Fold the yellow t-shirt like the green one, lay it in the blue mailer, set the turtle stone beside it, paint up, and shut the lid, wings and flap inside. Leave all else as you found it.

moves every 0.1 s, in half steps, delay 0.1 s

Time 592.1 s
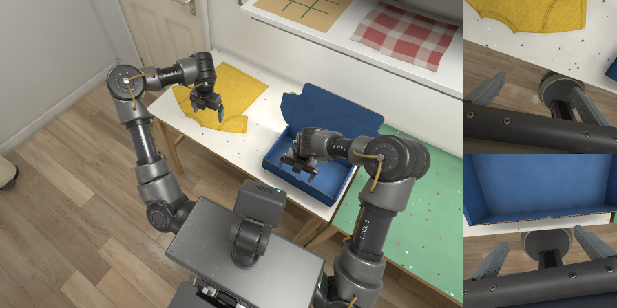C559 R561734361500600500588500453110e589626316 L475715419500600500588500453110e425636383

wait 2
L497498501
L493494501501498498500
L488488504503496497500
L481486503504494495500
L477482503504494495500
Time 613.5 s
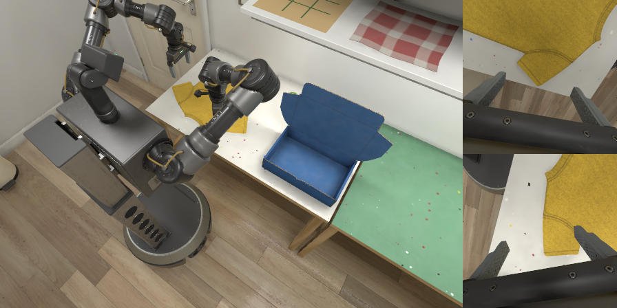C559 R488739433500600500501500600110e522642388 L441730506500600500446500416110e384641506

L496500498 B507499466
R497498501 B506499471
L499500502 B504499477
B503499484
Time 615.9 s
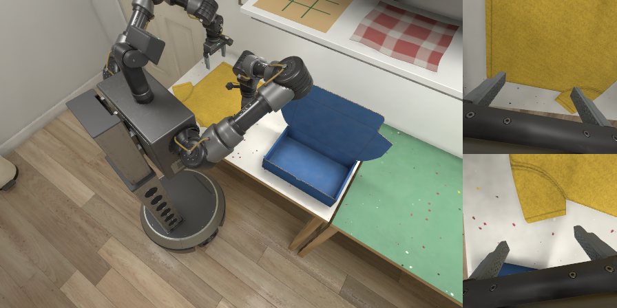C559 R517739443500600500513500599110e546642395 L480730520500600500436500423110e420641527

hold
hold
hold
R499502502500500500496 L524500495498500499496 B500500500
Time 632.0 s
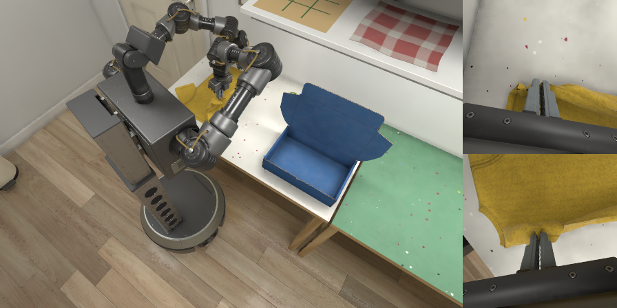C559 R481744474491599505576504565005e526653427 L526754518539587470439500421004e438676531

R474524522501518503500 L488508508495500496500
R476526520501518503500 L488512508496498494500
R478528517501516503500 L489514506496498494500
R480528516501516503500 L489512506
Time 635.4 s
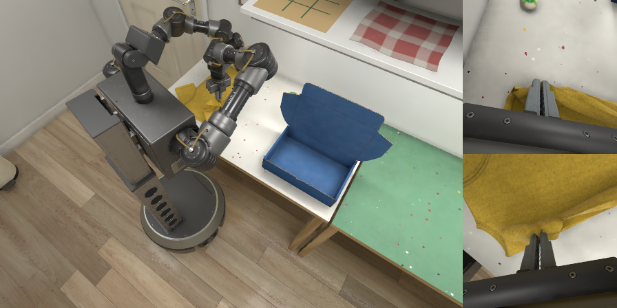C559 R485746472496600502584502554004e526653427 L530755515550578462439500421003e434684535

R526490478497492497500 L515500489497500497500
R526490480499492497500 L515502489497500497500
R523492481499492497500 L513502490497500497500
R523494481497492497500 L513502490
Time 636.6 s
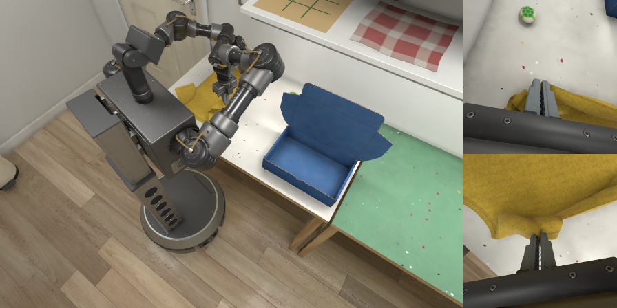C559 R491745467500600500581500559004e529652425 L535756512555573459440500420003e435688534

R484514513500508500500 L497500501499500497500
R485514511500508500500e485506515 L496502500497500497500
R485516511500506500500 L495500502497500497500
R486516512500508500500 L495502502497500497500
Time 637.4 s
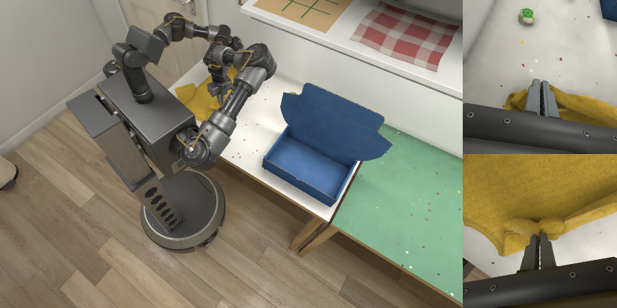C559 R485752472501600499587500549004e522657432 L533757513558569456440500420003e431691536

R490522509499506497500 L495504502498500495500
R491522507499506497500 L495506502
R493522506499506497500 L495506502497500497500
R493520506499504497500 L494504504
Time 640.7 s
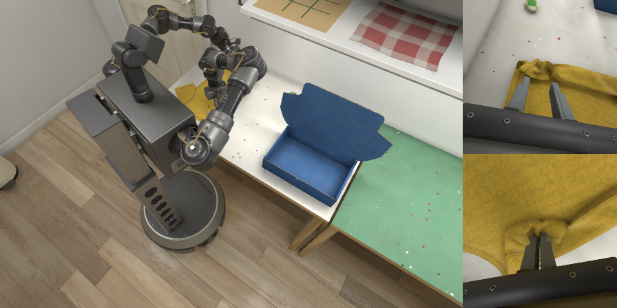C559 R481762475504600497591498542004e517665438 L513750526556571458440500420034e412684544

L477474514510500513500
L477476514508500512500
L480476511508500512500e500458494
L483476510508500512500
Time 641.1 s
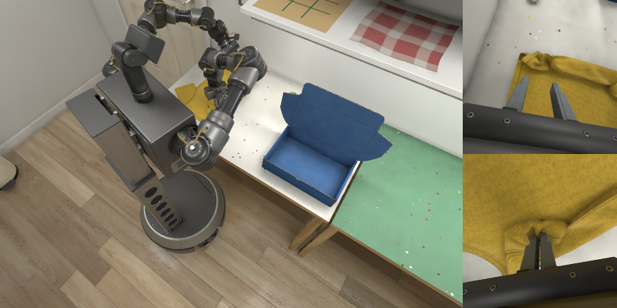C559 R481762475504600497591498542004e517665438 L509745529550578462440500420037e412676544

L486478507507500509500
L489482506506500507500
L492490503
L497496501
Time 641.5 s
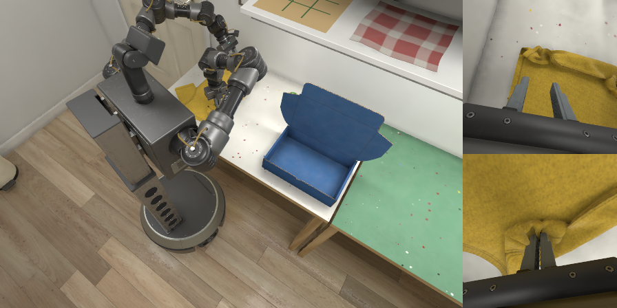C559 R481762475504600497591498542004e517665438 L506741531546582466440500420037e412671543

hold
hold
hold
R498500499500500500508 L496500498504508502500
R498500499500500500520 L494500500509518499500
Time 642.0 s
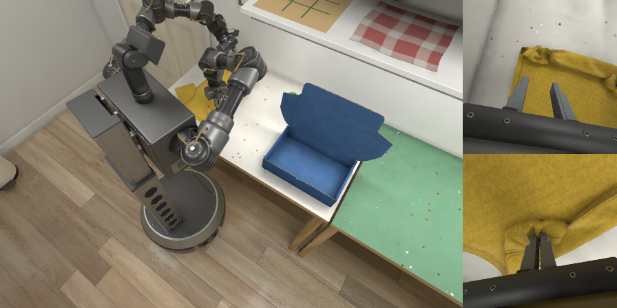C559 R481762475504600497591498542006e517665438 L506741530544582465437501423037e412671542

R498498499 L493498501512522498500
R497496501500500500518 L490498502512522498500
R497492503 L490496502512524498500
R497488503 L488500504513524499500
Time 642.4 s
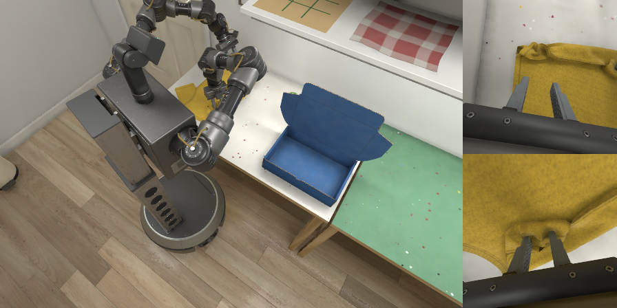C559 R481761475504600497591498542030e517664438 L504741531540585465425508435037e414668541

R498478499 L490500502513526499500
R502468496 L488500502513528499500
R503462493e498464488 L488498502513528499500
R504462491500500500504e498466488 L488498504513528499500
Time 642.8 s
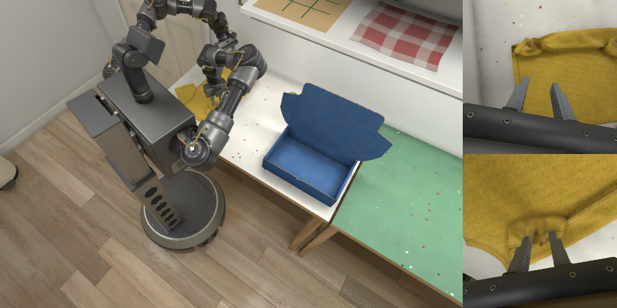C559 R481755475504600497591498542030e517660436 L502741532534587466415514449037e416664539

R504466491 L490498504516528498500
R505472489 L488500504516528498500
R507478488500496500500 L488500504516530498500
R508482486500494500500 L488500504516532498500
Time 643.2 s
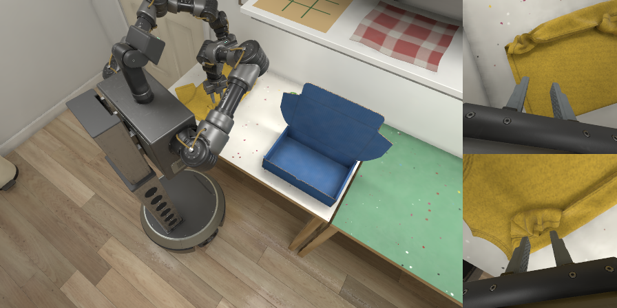C559 R482749473504600497590498543034e518655433 L499741533529591469407520470037e418660537

R508486486500492500500 L487500505516532498500
R509486484500492500500 L489500506516532498503
R512486481499492502500 L489500506518532499500
R515486480499492502500 L487500505518534499500e509492493
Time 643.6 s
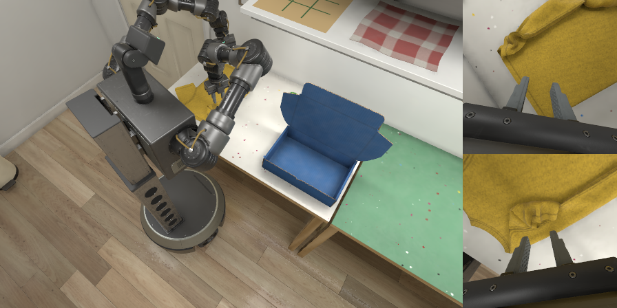C559 R484746469503600497587498549034e521652430 L496741534523594475403523498040e420656535

R516486478500492500500 L487500505518534499500
R516486476500492500500 L486502507516534498500
R519486475500492500500 L488500508518534499500e506496496
R520488472499492502500 L489500506518534499500e503500499
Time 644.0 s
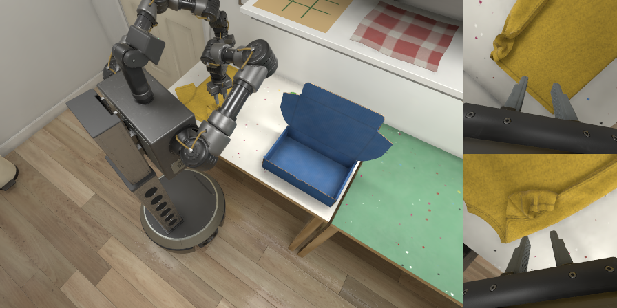C559 R488743464503600498584498554034e525650426 L494741535519597482406523525040e421655534

R523488471499492502500 L489500506518534499500e502494496
R525488471500492500500 L488500508516534498500e500486494
R526488469500492500500 L489500506513536501500e505500498
R527490466500492500500 L489500506507538503500
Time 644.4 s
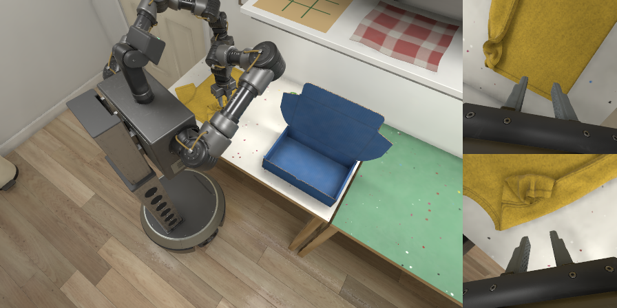C559 R492741459503600498581499558034e531647420 L492741537516598487414520547040e421654534

R530492465499492502500 L487502505505538504500
R531492463499492502500 L487500505504536506500e515496491
R531490461500492500500 L488500504504538506500e516502494
R534490460500490500503 L487502505505538504500e515506495
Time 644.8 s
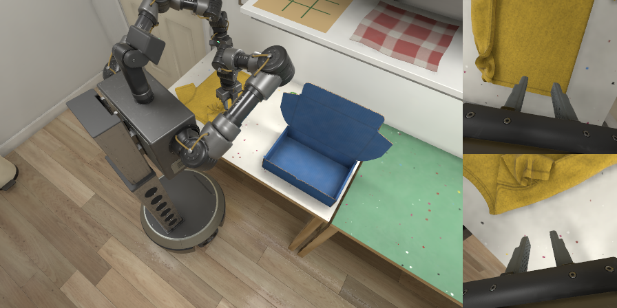C559 R500739450502600499577499563034e537646412 L489741538508599487432515572040e424654532

R536492461500490500500 L487502505505538504500e516502494
R536494461499492502500 L489502506504536506500e516502492
R537494459499492502500 L489502506504536506500e516504494
R537494457500492500500 L487504505505536504500
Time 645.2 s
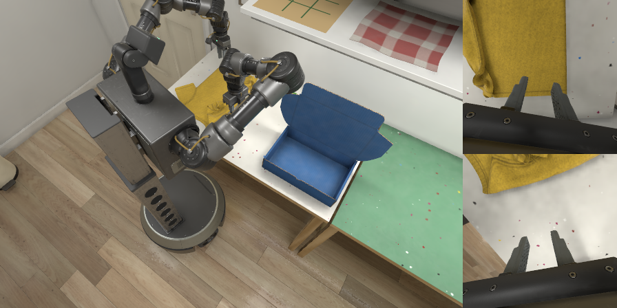C559 R506738443501600499573500568037e544645402 L486742539502599488450511586040e426655531

R539494458502492501500 L489504506505536504500
R539496458500494500500 L489502506505534504500
R540496456500494500500e524496443 L489502506505534504500
R540496456500492500500e520496441 L489502506504534506500e510502496
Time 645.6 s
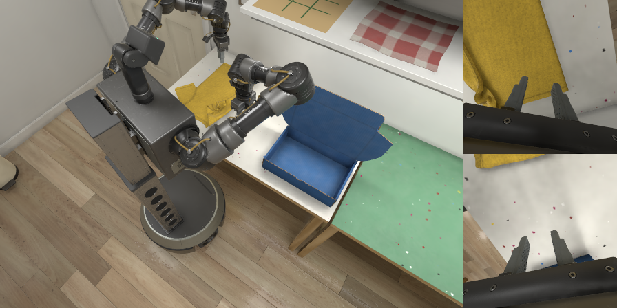C559 R515737434501600499570500571037e550645390 L484743540496600492473507596040e429653529

R537496457499492502500e521500439 L489502506504532506500
R537498457499494502500 L491504507505530504500
R537498457500494500500 L491504507505530504500
R537498459500494500500 L491502505505530504500
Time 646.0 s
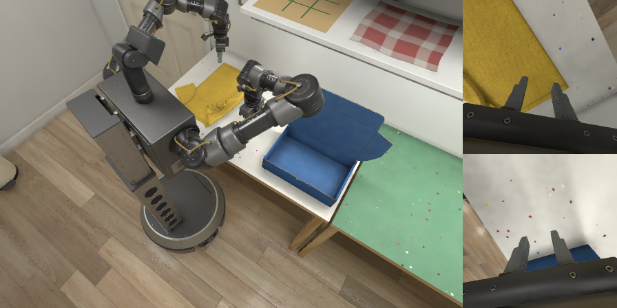C559 R523736424500600500566500575037e554646377 L482743542491600497498503600040e430653528

R536498461500494500500 L491502505503530503500
R536500461500494500500 L491502505503528503500e503500499
R534500464500494500500 L491504507503526503500e503506503
R533498468500496500500 L491504507503526503500e502502501
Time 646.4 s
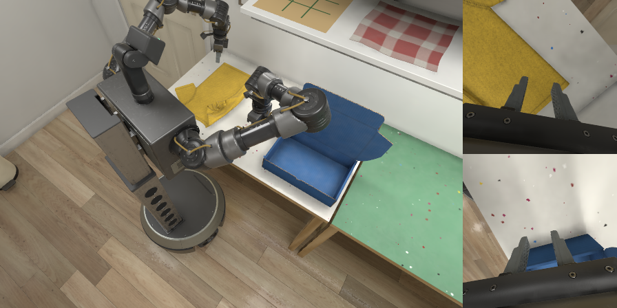C559 R530736417500600500563500578037e557648366 L480744543488599501516501599040e431653528

R530498469500496500500 L493504506503524503500e503498497
R525500471500496500500e498496462 L494502504503522503500e504498495
R514500482e496490479
R505500493
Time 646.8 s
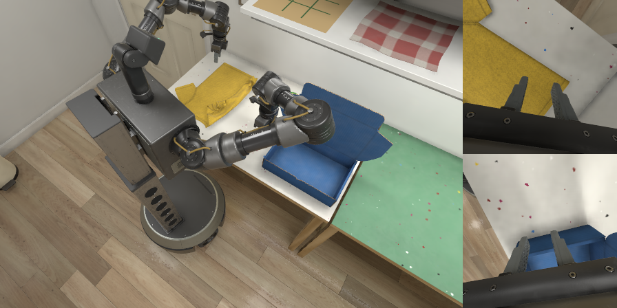C559 R535736412500600500561500579037e558647358 L479744544487599504530500595040e432652527

L499500502500500500500
hold
hold
B500500496
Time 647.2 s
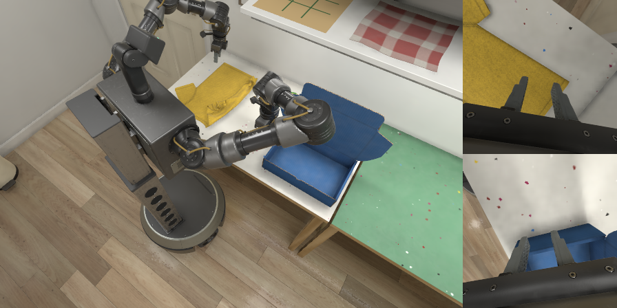C559 R535736412500600500561500579037e558647358 L479744544487599504530500595040e432652527

B500500483
B500500466
R502500496 L503498497 B500500451
L504498495 B500500440
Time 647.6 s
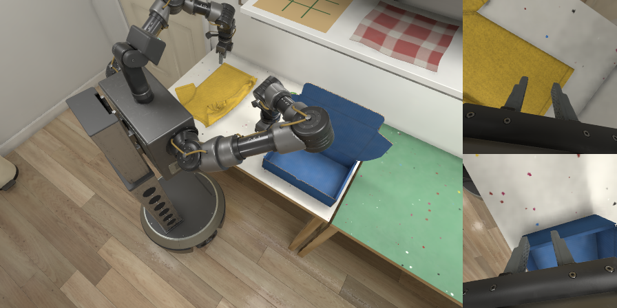C559 R536736398500600500569500572037e554647346 L496744536487599505541500591040e444652525

R502500496 B500500434
L501500498 B500500436
B500500442
B500500453
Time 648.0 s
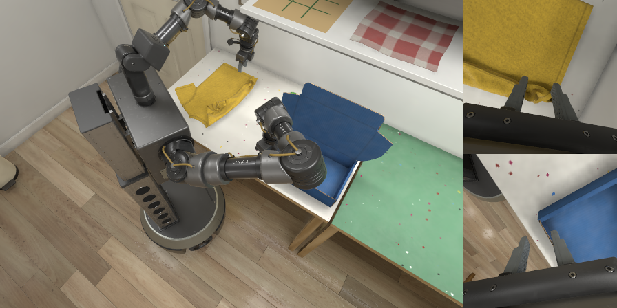C559 R535736377500600500581500559037e542647320 L519744520488599508556500583040e469652517

B500500469
L497500503 B500500486
R498498506 L495500507
hold
